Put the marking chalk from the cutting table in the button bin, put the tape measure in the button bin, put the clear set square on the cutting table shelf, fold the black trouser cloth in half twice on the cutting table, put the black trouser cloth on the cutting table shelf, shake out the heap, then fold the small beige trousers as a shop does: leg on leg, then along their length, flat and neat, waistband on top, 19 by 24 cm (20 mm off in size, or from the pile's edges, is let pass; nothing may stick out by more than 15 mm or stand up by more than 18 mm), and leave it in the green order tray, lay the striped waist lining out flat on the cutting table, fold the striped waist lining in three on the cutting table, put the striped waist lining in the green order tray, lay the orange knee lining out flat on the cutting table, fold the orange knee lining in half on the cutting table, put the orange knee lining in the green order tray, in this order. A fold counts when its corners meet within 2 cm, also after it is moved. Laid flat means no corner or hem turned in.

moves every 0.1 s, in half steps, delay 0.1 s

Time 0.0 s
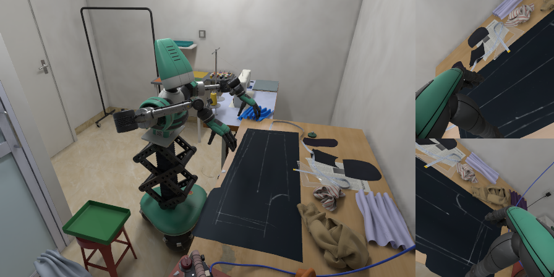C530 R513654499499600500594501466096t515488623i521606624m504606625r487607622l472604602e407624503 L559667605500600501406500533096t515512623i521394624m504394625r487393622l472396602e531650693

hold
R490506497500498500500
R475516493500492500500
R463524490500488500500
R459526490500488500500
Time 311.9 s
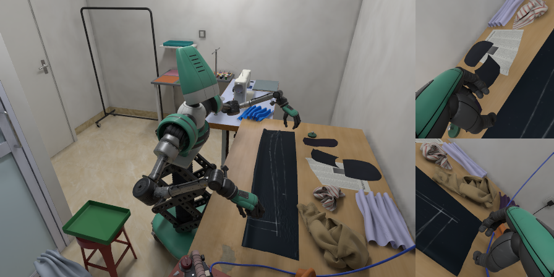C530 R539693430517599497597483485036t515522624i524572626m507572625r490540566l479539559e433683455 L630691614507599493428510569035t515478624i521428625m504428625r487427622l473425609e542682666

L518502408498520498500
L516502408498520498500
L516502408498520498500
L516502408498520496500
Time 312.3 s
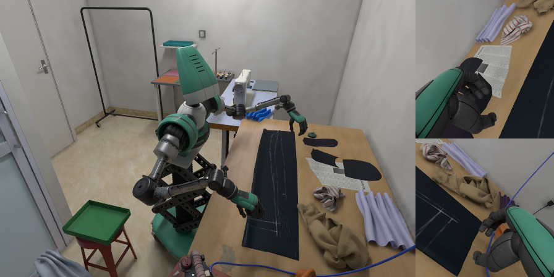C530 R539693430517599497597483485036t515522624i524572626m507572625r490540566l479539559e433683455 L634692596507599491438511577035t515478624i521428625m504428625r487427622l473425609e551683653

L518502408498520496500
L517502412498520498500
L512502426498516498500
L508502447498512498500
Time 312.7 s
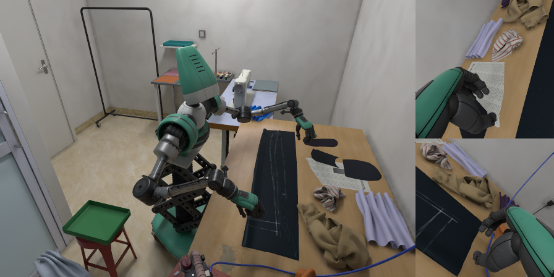C530 R539693430517599497597483485036t515522624i524572626m507572625r490540566l479539559e433683455 L638693574506599488452513587035t515478624i521428625m504428625r487427622l473425609e559682638

L505500473
hold
hold
hold
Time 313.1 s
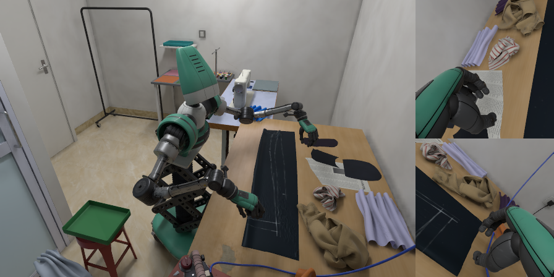C530 R539693430517599497597483485036t515522624i524572626m507572625r490540566l479539559e433683455 L639693567506599487457514589035t515478624i521428625m504428625r487427622l473425609e561680633

hold
hold
R507500505 B500499497
R516500514500498500500 B501498493
R524498522500494500500 B501496488
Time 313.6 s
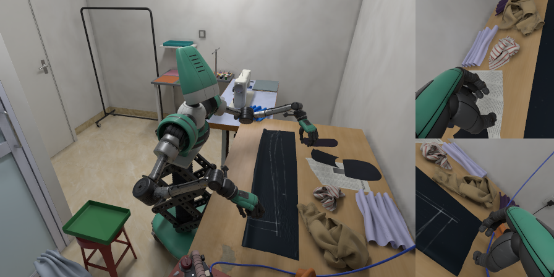C530 R539693430517599497597483484036t515522624i524572626m507572625r490540566l479539559e433683454 L639693567506599487457514589035t515478624i521428625m504428625r487427622l473425609e561680633

R531500527500494500500 B501495484
R535500530500494500500 B501494482
R538498532500492498500 B502494481
R536498534500492498500 B501494481
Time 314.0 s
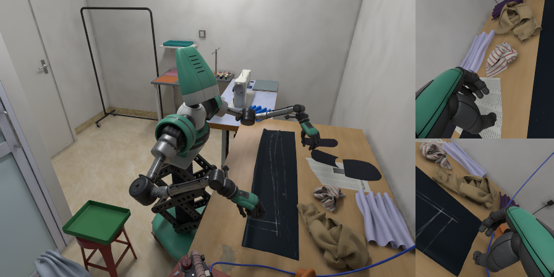C530 R539693430516599497597483484036t515522624i524572626m507572625r490540566l479539559e430678451 L638693557505599487461514591035t515478624i521428625m504428625r487427622l473425609e563681626

R533500531502494500500 B501495483
R527500523502494500500 B501495486
R516498516500496498500 B501497490
R507500509
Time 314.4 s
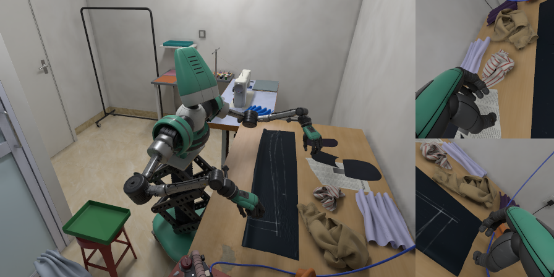C530 R539693430517599497597483484036t515522624i524572626m507572625r490540566l479539559e427672446 L637693546505599487465514593035t515478624i521428625m504428625r487427622l473425609e565680619

hold
L500498502500500500500
R500498500
hold
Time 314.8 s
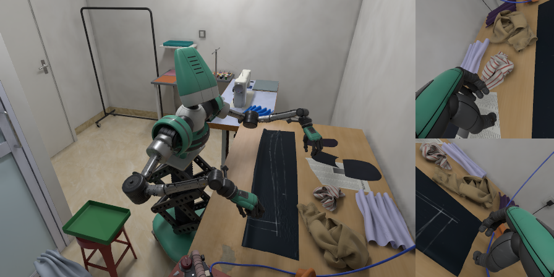C530 R539693430517598497597482484036t515522624i524572626m507572625r490540566l479539559e426672446 L637693544505599487466514593035t515478624i521428625m504428625r487427622l473425609e566680618

hold
hold
hold
Re502510502
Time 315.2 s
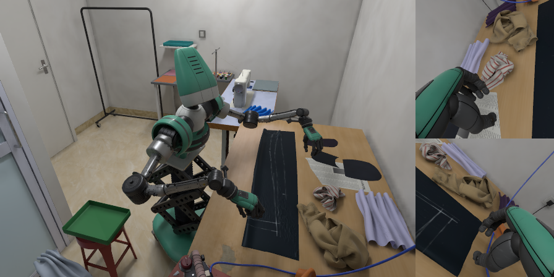C530 R539693430517598497597482484036t515522624i524572626m507572625r490540566l479539559e426672446 L637693544505599487466514593035t515478624i521428625m504428625r487427622l473425609e566680618

Re513536509
Re524558516
R500500498e530566519
R498500498e535568522
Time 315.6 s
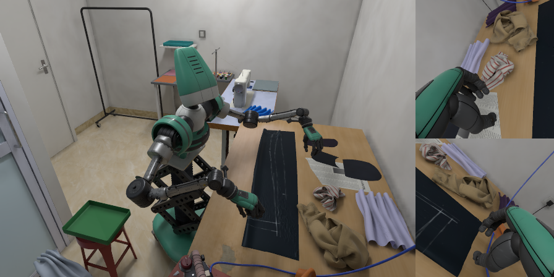C530 R539693430518598497597482484036t515522624i524572626m507572625r490540566l479539559e429678448 L637693544505599487466514593035t515478624i521428625m504428625r487427622l473425609e566680618

Re539566526
Re543560528
Re532542521
hold
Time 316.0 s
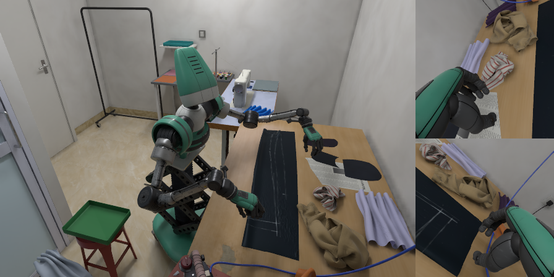C530 R539693430518598497597482484036t515522624i524572626m507572625r490540566l479539559e437692453 L637693544505599487466514593035t515478624i521428625m504428625r487427622l473425609e566680618

hold
hold
R500500502
R504500504 B500499498
R507500505 B500499496
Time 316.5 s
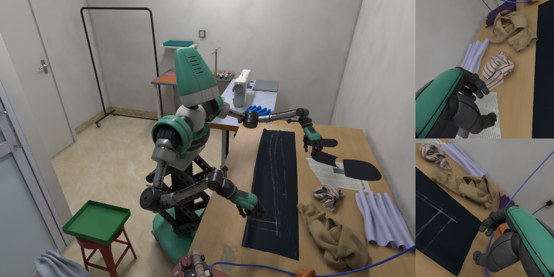C530 R539693430517598497597482484036t515522624i524572626m507572625r490540566l479539559e439694454 L637693544505599487466514593035t515478624i521428625m504428625r487427622l473425609e566680618

R509500507500498500500 B500499495
R513498511 B501498494
R516498516500496500500 B501497492
R518500516500496500500 B501497491
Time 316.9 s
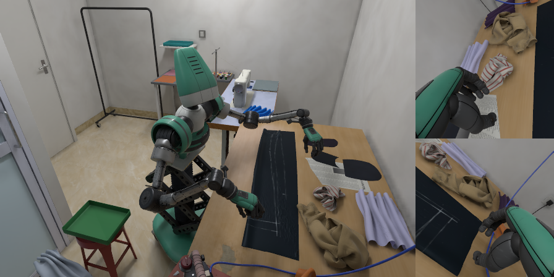C530 R539693430517598497597483484036t515522624i524572626m507572625r490540566l479539559e438694453 L636693541505599487467514594035t515478624i521428625m504428625r487427622l473425609e566680616

R522500518500496500500 B501497489
R524498522500496498500 B501496488
R527498525500494498500 B501496486
R529500527500494500500 B501495485
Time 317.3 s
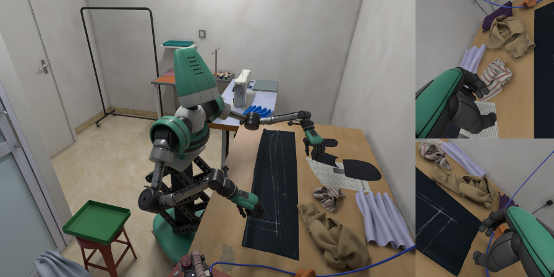C530 R539693430517598497597483484036t515522624i524572626m507572625r490540566l479539559e438694451 L635693534504599487470514594035t515478624i521428625m504428625r487427622l473425609e568680611

R531500527500494500500 B501495484
R533500529502492500500 B501495483
R536498532502492500500 B501495481
R538498536500492498500 B502494480
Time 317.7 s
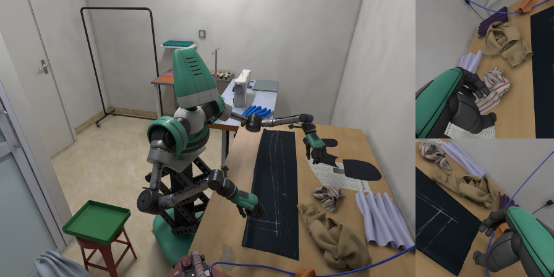C530 R539693430517599497597483484036t515522624i524572626m507572625r490540566l479539559e437693450 L633693524503599486475514596035t515478624i521428625m504428625r487427622l473425609e569680604

R540500536500492498500 B502493480
R542500536500492500500 B502493479
R544500538500492500500 B501493478
R544498540500490500500 B502493477
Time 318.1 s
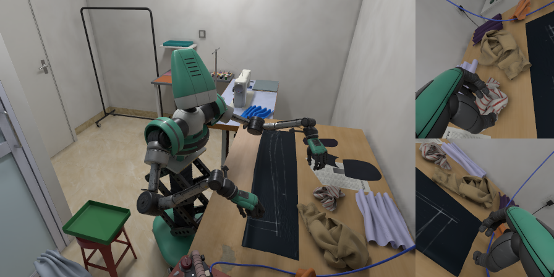C530 R539693430517598497597483484036t515522624i524572626m507572625r490540566l479539559e437694448 L630693513503599486480514597035t515478624i521428625m504428625r487427622l473425609e570680594

R545498544500490500500 B502493477
R545500542500490498500 B502493476
R547500541500490498500 B502492475
R547498543500490500500 B502492475
